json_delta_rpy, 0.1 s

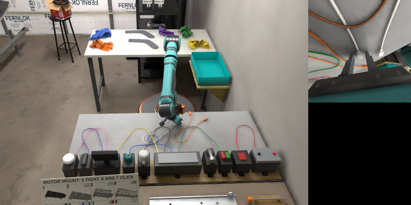R 594 74 17, -42 37 -83, -65 -76 0, 32. Camera 1807 1 1209, -76 -6 -65, -9 100 1

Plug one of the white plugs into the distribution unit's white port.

{"arm": {"grip": 0.00}}
